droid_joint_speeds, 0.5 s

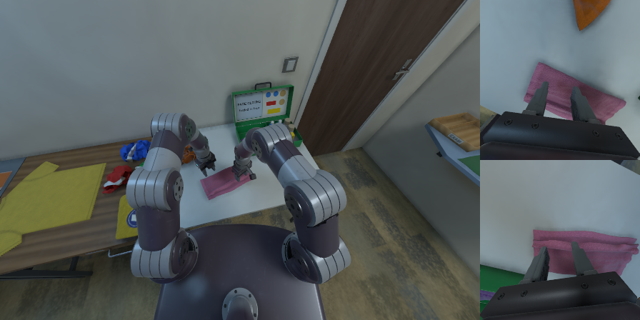R joints -25 36 42 73 2 27 -20, 449 -6 80, 3 3 -100, -69 73 0, 44. L joints -1 44 25 84 4 28 -139, 479 172 81, -3 -3 -100, 69 -72 0, 44. Torso joints 731. Base. Head 0 54. Camera 16 1 837, 58 0 -81, 0 -100 0

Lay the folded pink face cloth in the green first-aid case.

[-0.03, -0.01, 0.00, 0.02, -0.02, -0.01, 0.26, 0.53, 0.00, 0.05, -0.04, -0.07, -0.02, 0.07, -0.19, 0.53, 0.000, 0.000, 0.000, 0.000, 0.00, 0.00]
